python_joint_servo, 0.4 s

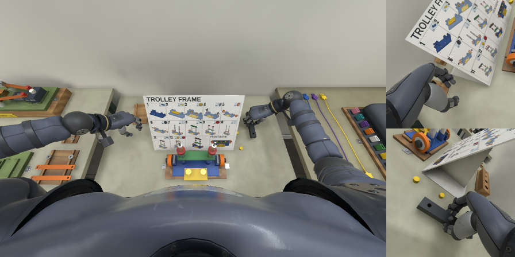R joints 20 40 -18 75 80 -86 -89, 471 -324 43, 0 0 -100, 0 100 0, 20, tips 15 29 124, 23 64 125, 6 64 125, -10 41 57, -21 40 52. L joints 62 84 -96 128 54 -30 18, 380 270 143, -1 0 -100, -76 65 0, 28, tips 15 -26 124, 24 -69 126, 7 -68 125, -10 -40 66, -21 -39 60. Torso joints 720. Base. Head 0 63. Camera 113 0 691, 45 0 -89, 0 -100 0
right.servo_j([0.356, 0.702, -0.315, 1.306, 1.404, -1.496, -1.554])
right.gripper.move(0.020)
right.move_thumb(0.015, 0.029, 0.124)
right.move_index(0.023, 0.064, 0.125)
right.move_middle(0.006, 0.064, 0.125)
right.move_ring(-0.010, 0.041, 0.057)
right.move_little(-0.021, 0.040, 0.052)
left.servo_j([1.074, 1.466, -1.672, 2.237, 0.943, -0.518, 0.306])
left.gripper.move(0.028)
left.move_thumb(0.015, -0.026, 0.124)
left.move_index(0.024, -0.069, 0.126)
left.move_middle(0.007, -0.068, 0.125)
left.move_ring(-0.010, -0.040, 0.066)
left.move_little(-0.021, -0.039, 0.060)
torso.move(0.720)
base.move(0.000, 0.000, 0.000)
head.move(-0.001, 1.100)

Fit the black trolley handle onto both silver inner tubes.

right.servo_j([0.360, 0.732, -0.298, 1.376, 1.424, -1.532, -1.495])
right.gripper.move(0.005)
right.move_thumb(0.017, 0.056, 0.114)
right.move_index(0.022, 0.050, 0.120)
right.move_middle(0.005, 0.051, 0.119)
right.move_ring(-0.011, 0.042, 0.056)
right.move_little(-0.022, 0.042, 0.051)
left.servo_j([1.074, 1.467, -1.672, 2.238, 0.942, -0.518, 0.306])
left.move_ring(-0.010, -0.040, 0.065)
left.move_little(-0.021, -0.039, 0.059)
